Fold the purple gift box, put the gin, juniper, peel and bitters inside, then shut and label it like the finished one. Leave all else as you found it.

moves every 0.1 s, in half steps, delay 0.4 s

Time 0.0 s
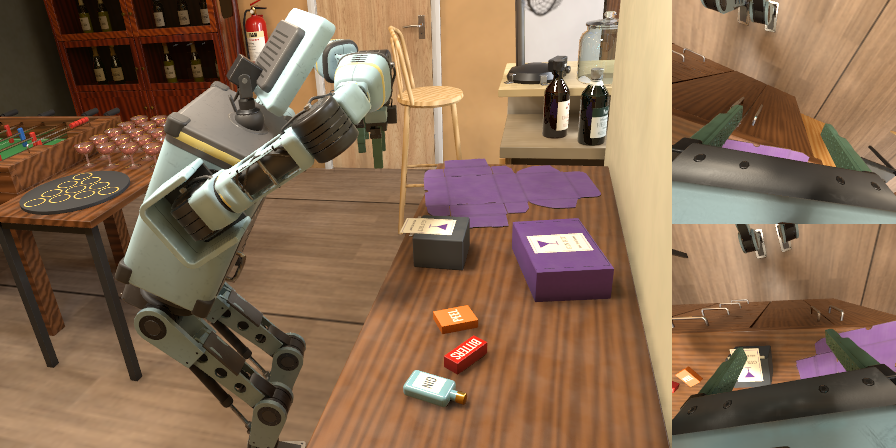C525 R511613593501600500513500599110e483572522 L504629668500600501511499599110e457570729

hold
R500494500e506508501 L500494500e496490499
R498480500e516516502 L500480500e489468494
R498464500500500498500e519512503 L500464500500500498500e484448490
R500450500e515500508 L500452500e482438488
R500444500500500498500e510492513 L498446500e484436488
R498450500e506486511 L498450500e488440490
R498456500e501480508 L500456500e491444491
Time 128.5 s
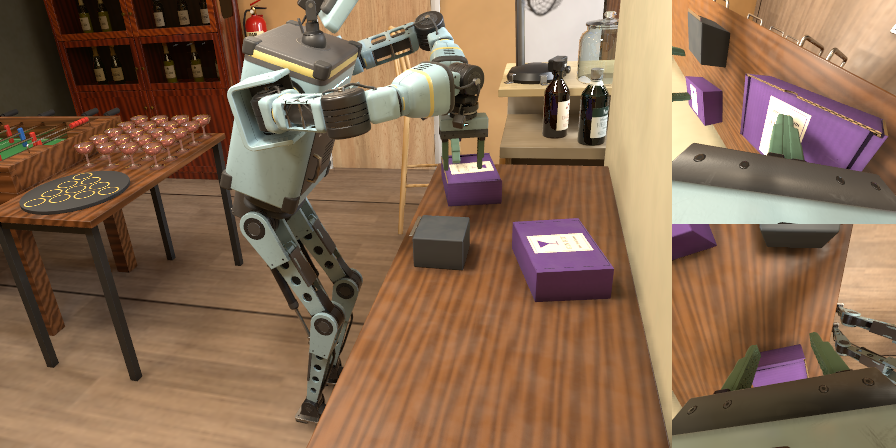C525 R562626601499600500400499508070e493577566 L566643652495576436507565576000e566567757

hold
hold
hold
L500490500
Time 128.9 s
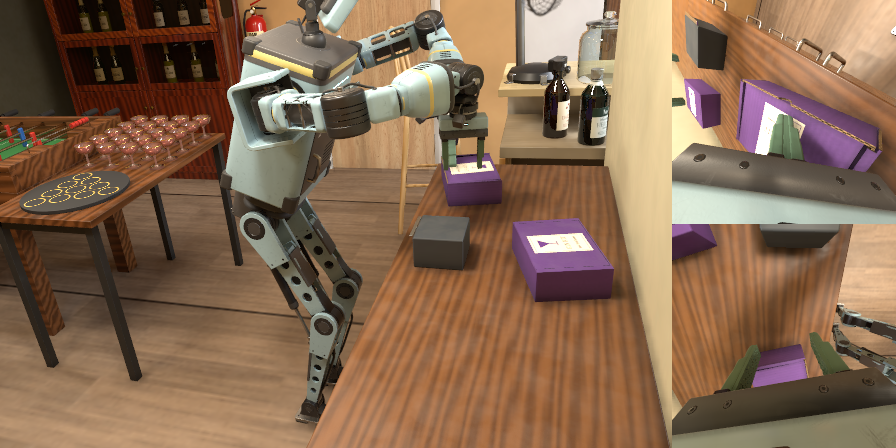C525 R562626601499600500400499508070e493577567 L565645652495576435507565576000e565566755

L505470503502500502540
L520444513500500500540
L536432525500500500540
L542432538500500500540e494500557
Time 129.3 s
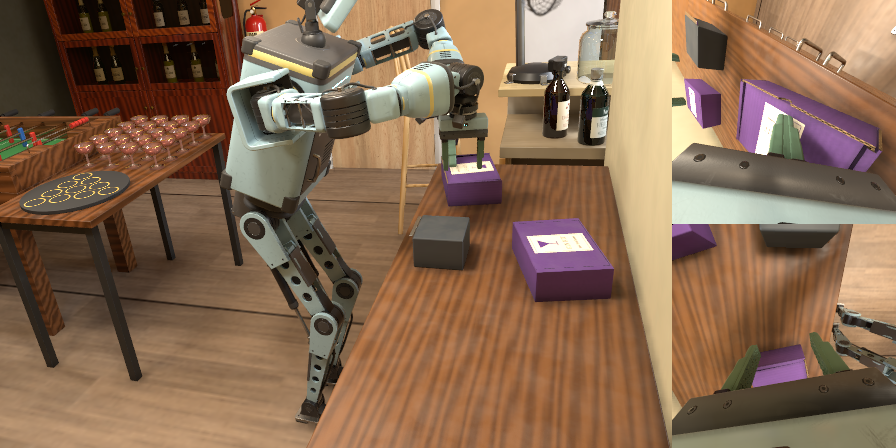C525 R562627601499600500400499508070e493577567 L565645652495576435507565576000e565566755

L543440548500502500539e491498562
L542448550
L538454549500500500500
L523472533
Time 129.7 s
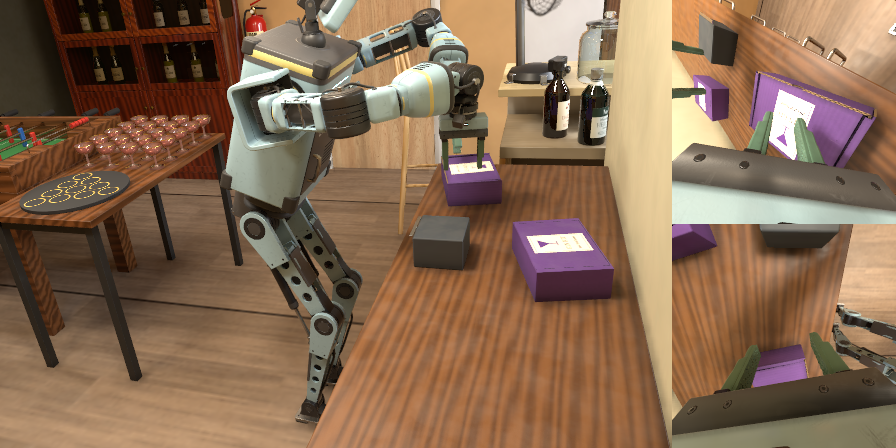C525 R562626601500600500400500508070e493577567 L571632657495576436506564576045e564565765

L513486516
hold
hold
hold
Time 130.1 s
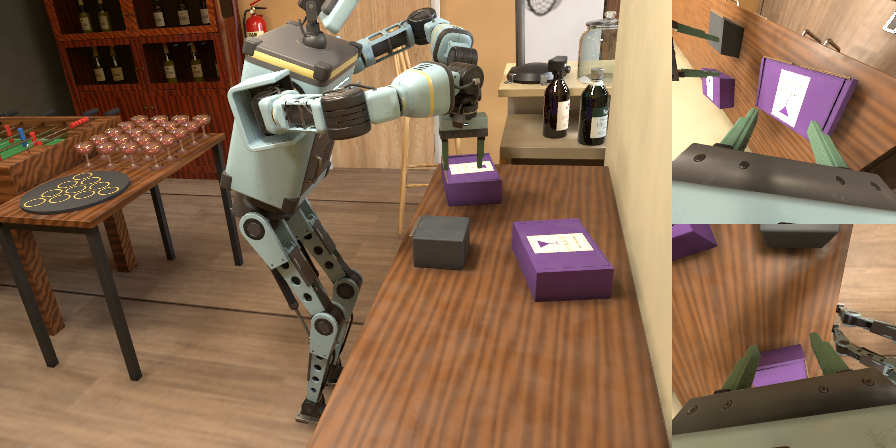C525 R562626601499600500400499508070e493577566 L579622667494576436506565576070e562566776

hold
hold
hold
hold
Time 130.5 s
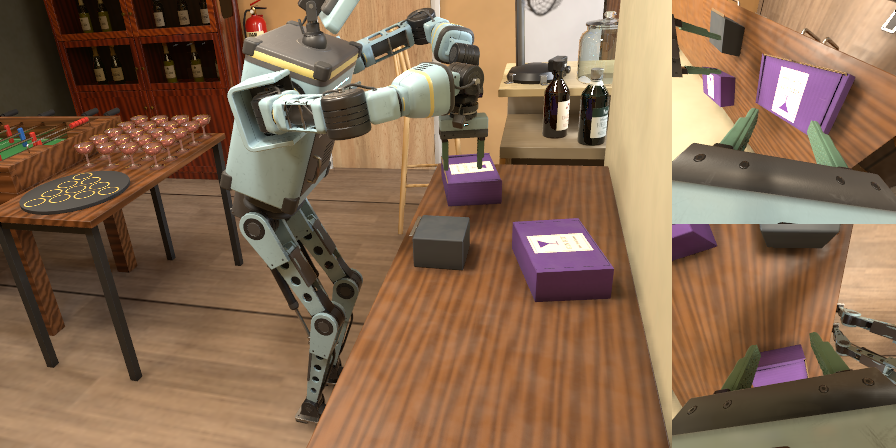C525 R562626601499600500400499508070e493577566 L579621667494577436506564576070e562566776

hold
hold
hold
hold
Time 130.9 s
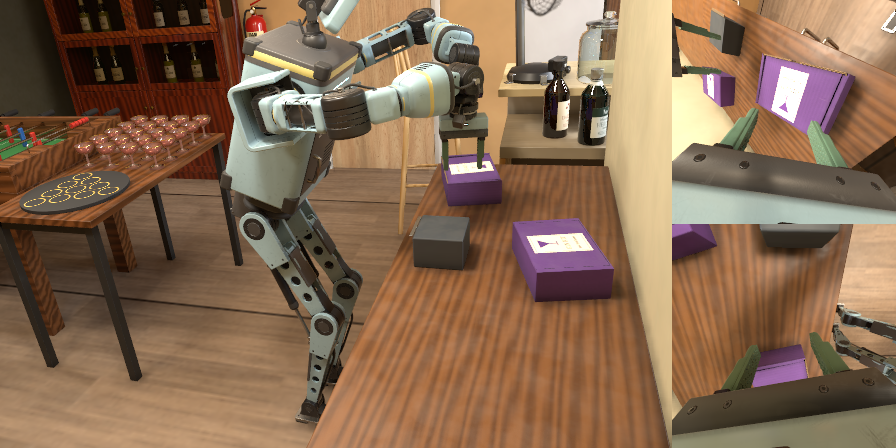C525 R562626601499600500400499508070e493577566 L579621667494576436506564576070e562566776

hold
hold
hold
hold
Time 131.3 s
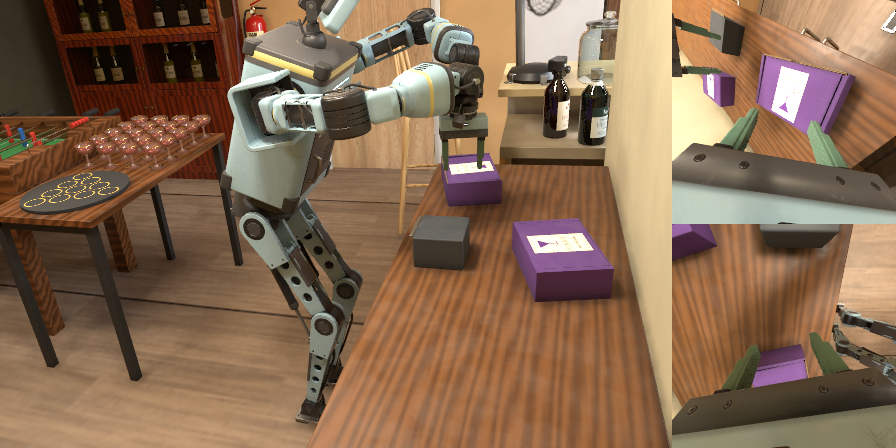C525 R562626601499600500400499508070e493577566 L579621667494576436506564576070e562566776

done
